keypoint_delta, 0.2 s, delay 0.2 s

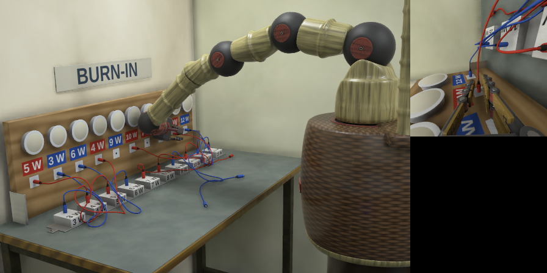R -127 418 1932, 31 34 89, -17 94 -30, 20. Base. Camera 1309, -1 22 98, 100 3 0

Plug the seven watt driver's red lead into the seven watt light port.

R526487471462492512460503508 B500500500
